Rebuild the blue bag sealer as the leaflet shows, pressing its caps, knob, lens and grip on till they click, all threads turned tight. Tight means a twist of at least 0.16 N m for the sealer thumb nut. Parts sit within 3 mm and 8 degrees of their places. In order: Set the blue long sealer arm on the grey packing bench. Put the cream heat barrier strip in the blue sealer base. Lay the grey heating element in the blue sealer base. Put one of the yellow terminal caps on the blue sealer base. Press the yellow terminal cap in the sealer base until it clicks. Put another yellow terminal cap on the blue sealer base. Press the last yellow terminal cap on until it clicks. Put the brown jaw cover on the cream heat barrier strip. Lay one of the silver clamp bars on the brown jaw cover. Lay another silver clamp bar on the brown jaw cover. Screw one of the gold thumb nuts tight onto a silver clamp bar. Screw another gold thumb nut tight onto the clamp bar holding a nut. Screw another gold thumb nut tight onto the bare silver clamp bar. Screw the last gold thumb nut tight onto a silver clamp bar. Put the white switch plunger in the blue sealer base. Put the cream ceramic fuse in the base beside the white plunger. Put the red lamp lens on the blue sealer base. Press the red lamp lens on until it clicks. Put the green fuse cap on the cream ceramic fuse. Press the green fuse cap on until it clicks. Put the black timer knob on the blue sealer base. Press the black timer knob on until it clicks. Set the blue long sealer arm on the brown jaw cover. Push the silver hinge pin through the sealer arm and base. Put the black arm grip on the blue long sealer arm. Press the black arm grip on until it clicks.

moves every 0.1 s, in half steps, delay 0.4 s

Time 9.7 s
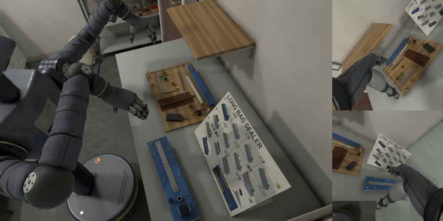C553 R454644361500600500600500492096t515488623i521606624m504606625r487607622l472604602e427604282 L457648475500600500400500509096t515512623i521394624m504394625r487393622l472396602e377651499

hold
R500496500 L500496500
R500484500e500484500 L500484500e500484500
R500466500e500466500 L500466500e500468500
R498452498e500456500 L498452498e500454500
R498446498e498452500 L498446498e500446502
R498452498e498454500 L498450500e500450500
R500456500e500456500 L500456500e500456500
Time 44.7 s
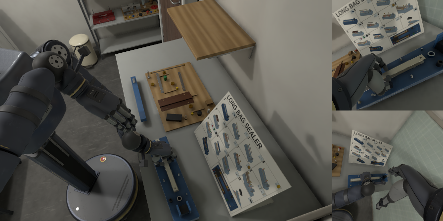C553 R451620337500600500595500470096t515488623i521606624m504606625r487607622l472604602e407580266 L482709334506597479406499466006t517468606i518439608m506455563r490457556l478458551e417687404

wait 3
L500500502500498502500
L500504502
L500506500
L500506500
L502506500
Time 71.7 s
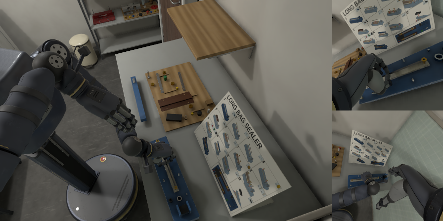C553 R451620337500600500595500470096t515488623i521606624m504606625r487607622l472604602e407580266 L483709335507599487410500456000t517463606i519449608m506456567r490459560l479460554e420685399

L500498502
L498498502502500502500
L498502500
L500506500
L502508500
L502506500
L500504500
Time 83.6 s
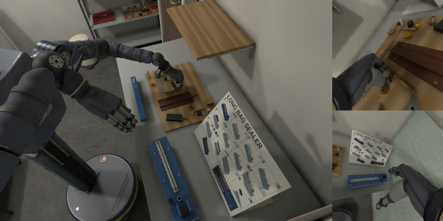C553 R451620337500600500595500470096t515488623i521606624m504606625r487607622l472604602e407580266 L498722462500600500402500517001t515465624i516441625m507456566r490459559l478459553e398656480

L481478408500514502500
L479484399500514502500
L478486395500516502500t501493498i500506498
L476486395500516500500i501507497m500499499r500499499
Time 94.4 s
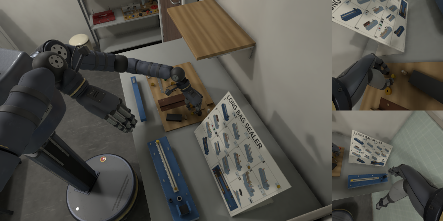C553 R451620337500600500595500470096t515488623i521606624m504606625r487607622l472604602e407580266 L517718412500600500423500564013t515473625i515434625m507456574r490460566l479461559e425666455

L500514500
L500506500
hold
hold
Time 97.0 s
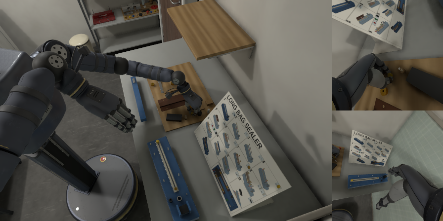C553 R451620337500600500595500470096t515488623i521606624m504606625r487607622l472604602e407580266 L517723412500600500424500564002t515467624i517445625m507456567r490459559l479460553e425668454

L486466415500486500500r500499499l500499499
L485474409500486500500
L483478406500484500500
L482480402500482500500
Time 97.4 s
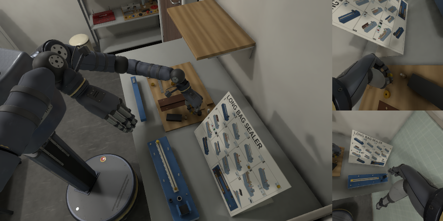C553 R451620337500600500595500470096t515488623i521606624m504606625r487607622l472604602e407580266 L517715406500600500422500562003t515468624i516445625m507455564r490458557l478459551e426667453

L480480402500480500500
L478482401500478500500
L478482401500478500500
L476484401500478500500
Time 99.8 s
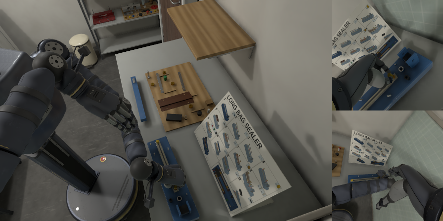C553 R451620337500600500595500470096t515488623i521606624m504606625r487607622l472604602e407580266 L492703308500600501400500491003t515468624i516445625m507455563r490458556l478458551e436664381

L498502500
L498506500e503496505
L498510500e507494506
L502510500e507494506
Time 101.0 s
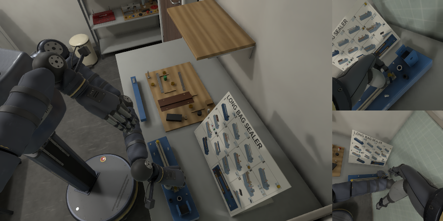C553 R451620337500600500595500470096t515488623i521606624m504606625r487607622l472604602e407580266 L492706308500600500400500491003t516468624i516445625m507455563r490457556l478458551e439662382

L500498500t501491498i501507498
L500496500t500497499i500502499e507492504
L498492500t500501500i500499500e511486506
L498492500t500502500i500498500e511486506
L498490500t501503500i500497500e509488506
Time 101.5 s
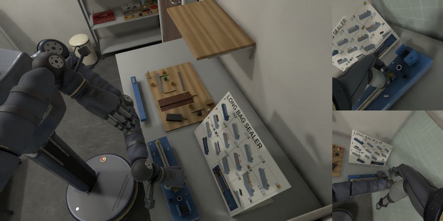C553 R451620337500600500595500470096t515488623i521606624m504606625r487607622l472604602e407580266 L492707308500600500400500491003t516468624i516445625m507455563r490457556l478458551e439662382

L498490500t501503500e511486506
L498488500498500502500t500502500i499497500m500500501e511488506
L498488500t499499500i499496500m500500502r500500503l500501501e509490506
Lm500501507r500502506l501502506e505494503
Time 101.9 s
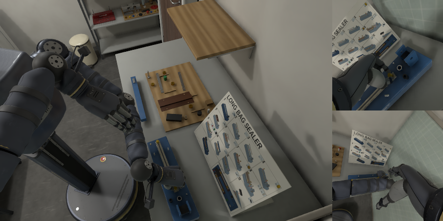C553 R451620337500600500595500470096t515488623i521606624m504606625r487607622l472604602e407580266 L492705308500600500400500491006t515470624i516442626m507455563r490457556l478458551e441659383

Li500497500m500501504r500501504l500502504
Lm499501507r500502505l501502504
Ll501501503
Lt500496500i500504500m500500505r500501504l501500504
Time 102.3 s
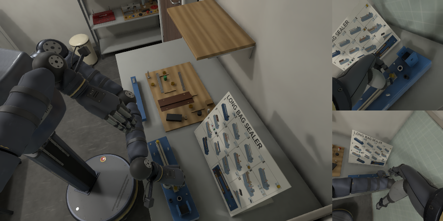C553 R451620337500600500595500470096t515488623i521606624m504606625r487607622l472604602e407580266 L492703308500600499400500491010t516471624i515438625m507455564r490457558l478459551e443657384

Lt500495500i500505500m500500503
Li500505500
Lt500496500i501505500
Lt499499500i500502500
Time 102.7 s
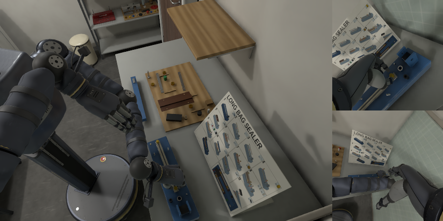C553 R451620337500600500595500470096t515488623i521606624m504606625r487607622l472604602e407580266 L492703308500600499400500491009t515470624i516436625m506457572r490460564l479462557e443657384

Lt501489496i502512496m500500499r500500499l500500499
L500502502t500498500i500501500m500500501r500500501l500500501
L500508502t500492497i501508497m500500499r500500499l500500499
L500514500t501491497i502509496m500500497r500500497l501500497
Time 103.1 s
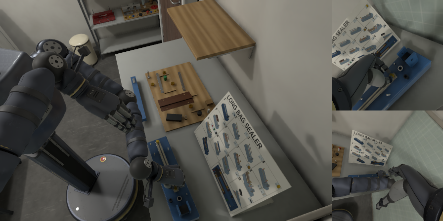C553 R451620337500600500595500470096t515488623i521606624m504606625r487607622l472604602e407580266 L492703308500600499400500491000t515465624i516443626m506457574r490460566l479461559e443657384

L500516500t500502501i500497501m500499500r500500501l501500500
L498518500t500499500i500502500r500500501
L498524500t501498499i500503499m500500499r500500499l500499500
L500528502t501497499i501505498m500501497
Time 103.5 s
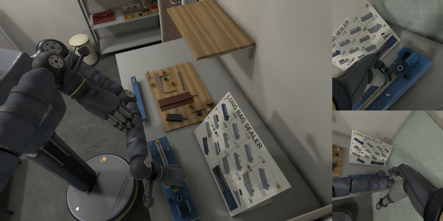C553 R451620337500600500595500470096t515488623i521606624m504606625r487607622l472604602e407580266 L492704308500600499400500491000t515460623i517447624m506457574r490460566l478461559e443657384

L498534502t501495499i501505498m500500497r500500497l500500497
L498538502t501494499i501506498m500500497r500500497l500500498
L498544502t501493498i501508497m500500497l500500498
L500548502t502492497m500500497r500499498l500499498
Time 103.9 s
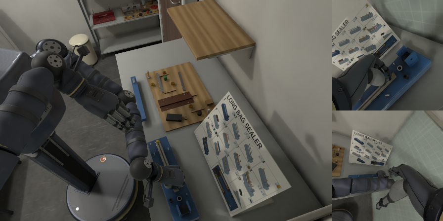C553 R450620337500600500595500470096t515488623i521606624m504606625r487607622l472604602e407580266 L492705308501600499400501491000t515459623i517448624m506456573r490460564l479460558e443658384

L500550502t502491497i502510496r500499498
L500552502t502490497i502511496m500500498r500499498l500499498
Lt502489496i502512495m500500498r500499498
L500554502t502488495i502513494m500500498r500499498l501500498
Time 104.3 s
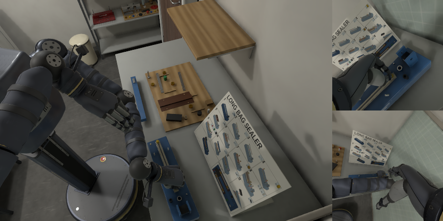C553 R449620338501600500595499470096t515488623i521606624m504606625r487607622l472604602e407580266 L492705308502600498400502491000t514458623i517447624m506456569r490460561l478460555e442658384

Lt503487495i503514494m500499498r500499498
Lt503486494i503515493m500499498l500499499
Lt503485494i503516493l500499499
Lt502484494i502517492
L500548500
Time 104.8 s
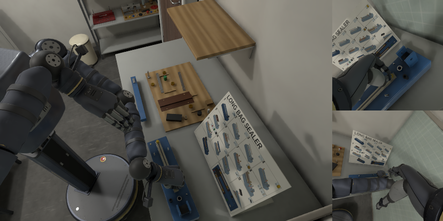C553 R449620338501600500595499470096t515488623i521606624m504606625r487607622l472604602e407580266 L492705308502600498400502491000t514459622i517447624m506456566r490458558l478459553e442658384

L500520502t503489496i502511495m500500502r500500502l501500501
L500492502t502501500i500499499m500501503r500501504l500501502
L500486502t501510502i499491501m500501506r500502507l500502504
Lt500511502i498490502r500502506
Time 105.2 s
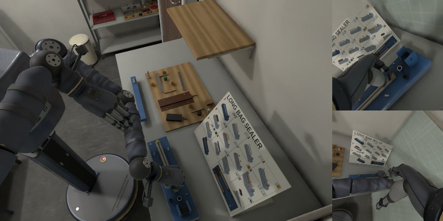C553 R449620338501600500595499470096t515488623i521606624m504606625r487607622l472604602e407580266 L492705308502600498400502491000t514459622i517448624m506455564r490458557l478458552e442658384

Lr500501505
L496496501m500500502r500500502l500500502
L500498498t500499500i500501500m500500502r500500501
L502494498i500501500m500500502l500500502
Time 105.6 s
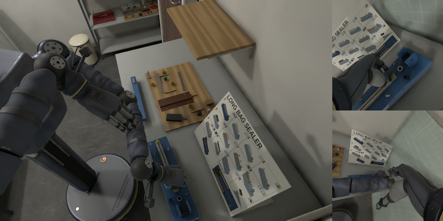C553 R451621337500600500595500470096t515488623i521606624m504606625r487607622l472604602e407580266 L492703308499600500400499491000t515464623i516443624m506456569r490459563l478460555e443658384

L502486498t500499500m500500502
L500474500l500500502
L498464502m500500502
L498460502l501500501
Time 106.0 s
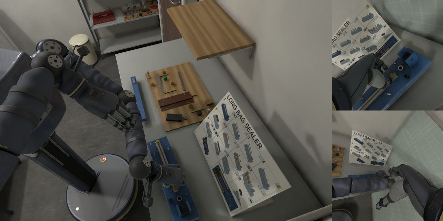C553 R451620337500600500595500470096t515488623i521606624m504606625r487607622l472604602e407580266 L492702308500600499400500491006t515468624i515439626m506456572r490460566l478460557e443657384

L500466500l501501501
L502480500
hold
hold
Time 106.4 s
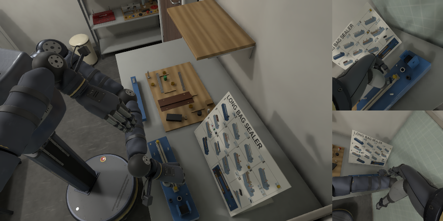C553 R450620337500600500595500470096t515488623i521606624m504606625r487607622l472604602e407580266 L491695308500600499400500491005t515468624i515439626m507456574r490460566l478460559e444655384

hold
Lt500501500i500498500
Lt500510502i499487502
Lt500526503i499471502
Lt500537500i499463499
Lt501533496i501470496
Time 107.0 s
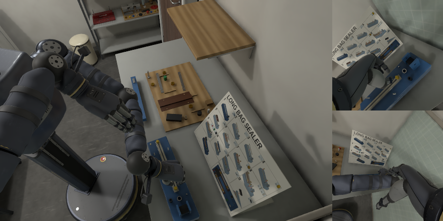C553 R451620337500600500595500470096t515488623i521606624m504606625r487607622l472604602e407580266 L492692308500600499400500491005t515468624i515439626m507456575r490460566l479461560e445654384

Lt500520496
hold
hold
hold
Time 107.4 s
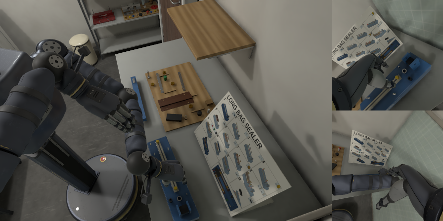C553 R451620337500600500595500470096t515488623i521606624m504606625r487607622l472604602e407580266 L492693308500600499400500491054t515499626i514405627m506456575r490460566l479461560e445654384

L504490509500504502500t500491501i499508501
L509482522499510506500t500484501i499511502e516490528
L515486542498516508500t500485498i500513500e522492552
L518496559498522510500t500488493i500513493
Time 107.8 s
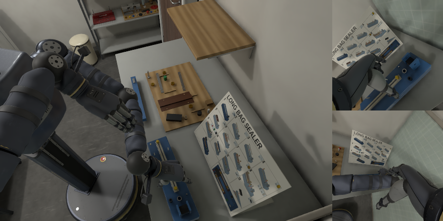C553 R451620337500600500595500470096t515488623i521606624m504606625r487607622l472604602e407580266 L492693308500600499400500491072t515512623i515394624m506456575r490460566l479461560e445654384

L520506578498530510500t501488485i500512488
L521512592496534507500t501490485i501511484
L519516602496536507500t501492491i501508491
L516518606497538505500t500490495i501509494m500501498r500500499l500500499
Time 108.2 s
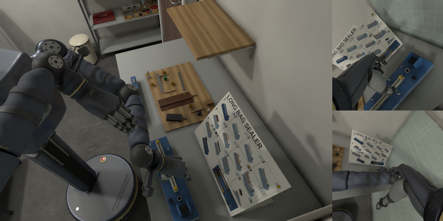C553 R451620337500600500595500470096t515488623i521606624m504606625r487607622l472604602e407580266 L494690314496600499400496500048t515496623i515409625m506456575r490460566l479461560e448653394

L512520605497536503500t500499498i500501498m500501500r500499500
L510522606497536503500t500495498i500502498e482494611
L508522606497534503500t501501500i500499500r500500501e477488606
L506524606497534503500t500501500l500500501
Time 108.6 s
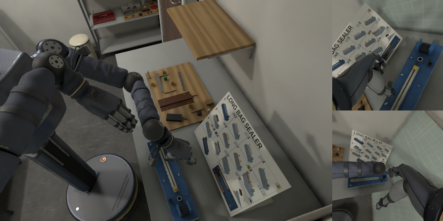C553 R451620337500600500595500470096t515488623i521606624m504606625r487607622l472604602e407580266 L498693334489599499404490525028t516483608i516424609m506456575r490460566l479461560e449656418

L504522605497534503500
L502522607497532503500
L500524606498532502500
L500524606498532502500
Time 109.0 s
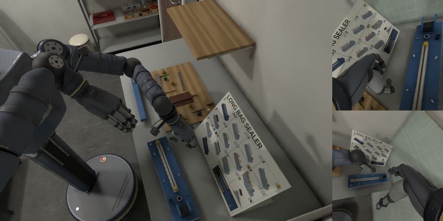C553 R451620337500600500595500470096t515488623i521606624m504606625r487607622l472604602e407580266 L500697357487599500414489549023t517479606i516426607m506457574r490460566l479461559e444655441

L498524606496532501500
L494524605496530501500
L491526607496530501500
L491526607496530501500
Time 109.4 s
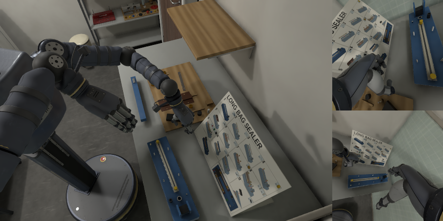C553 R451620337500600500595500470096t515488623i521606624m504606625r487607622l472604602e407580266 L500702380486599501428489569025t516481606i516426608m506457575r490460566l479461560e436651457

L490526604496528501500
L488528602494528501500
L486532601494526501500
L485534597494524501500
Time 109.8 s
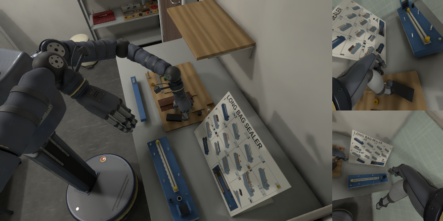C553 R451620337500600500595500470096t515488623i521606624m504606625r487607622l472604602e407580266 L499708403485599501445491583025t516481606i516426608m506457575r490460566l479461560e428648467

L485536581494520501500
L487536561494516499500
L492532537494510499500
L495528522494504499500
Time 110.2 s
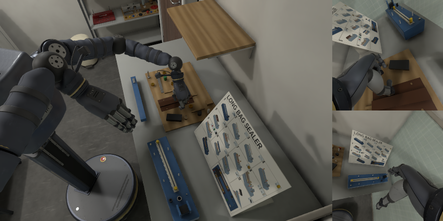C553 R451620337500600500595500470096t515488623i521606624m504606625r487607622l472604602e407580266 L496714425485599499462495592025t516481606i516426608m506457575r490460566l479461560e424648471

L498516508
hold
hold
hold
